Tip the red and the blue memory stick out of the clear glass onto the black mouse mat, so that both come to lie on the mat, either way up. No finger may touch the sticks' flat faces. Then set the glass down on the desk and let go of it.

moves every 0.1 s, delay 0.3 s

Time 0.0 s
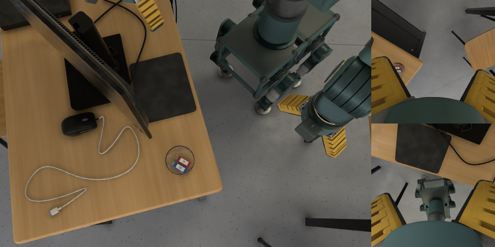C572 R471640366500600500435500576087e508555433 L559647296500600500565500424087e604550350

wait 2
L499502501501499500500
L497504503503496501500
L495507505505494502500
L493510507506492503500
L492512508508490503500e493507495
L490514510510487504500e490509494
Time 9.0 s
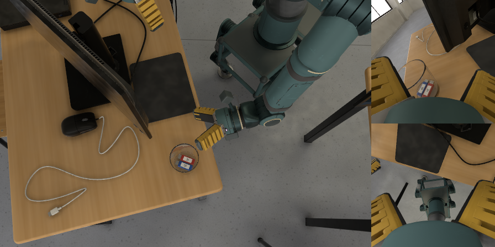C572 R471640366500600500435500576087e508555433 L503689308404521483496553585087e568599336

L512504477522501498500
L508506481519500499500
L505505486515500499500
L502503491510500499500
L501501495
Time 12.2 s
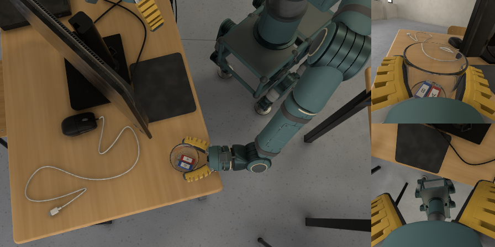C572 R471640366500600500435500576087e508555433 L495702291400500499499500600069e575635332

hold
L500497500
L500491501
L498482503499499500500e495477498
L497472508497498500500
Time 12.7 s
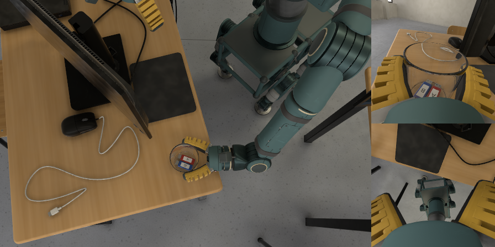C572 R471640366500600500435500576087e508555433 L495702291400500499499500600069e575635332

L496471513492497498500
L495478518485495497500
L494488521480495496500
L492493522478495495500
L493497520478496495500
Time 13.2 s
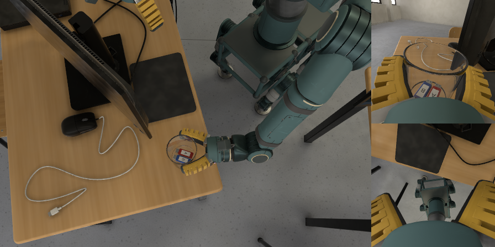C572 R471640366500600500435500576087e508555433 L493691295400502494495509599069e574621331

L494500521477496495500
L494502522477497494500
L493502521478497494500e482491513
L493503522477498494500
L493505524477498493500
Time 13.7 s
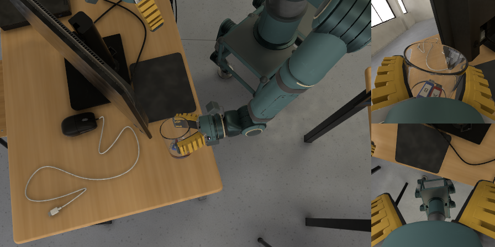C572 R471640366500600500435500576087e508555433 L490689307402508483489549586068e569609334

L493507524477498493500
L492507525477499493500
L492508524479500493500
L493508522482500494500
L495508517486501495500
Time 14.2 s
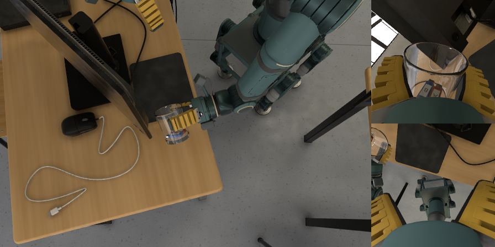C572 R471640366500600500435500576087e508555433 L485692319404512475495581558068e559606341

L496506513490501497500
L498503508494501499500
hold
hold
hold
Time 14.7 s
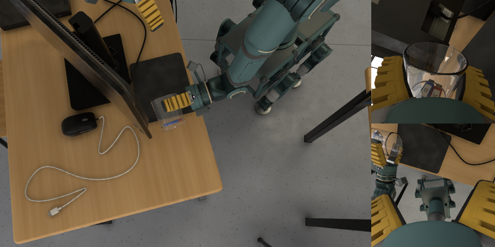C572 R471640366500600500435500576087e508555433 L482696329405514473504594534068e550607349

L499501502495500499500
L498502505491501497500
L498504508487502496500
L498505508484502496500
L497505509482502495500e497505503
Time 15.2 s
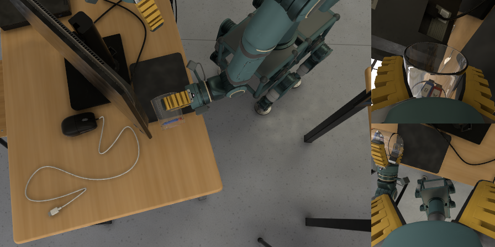C572 R471640366500600500435500576087e508555433 L482696330405513472505596529068e549608350

L497504510482503495500e501505498
L498502508483503495500e501503498
L498501508483503495500e500500500
L498500507485502496500e501500499
L499500506487502497500e499501501
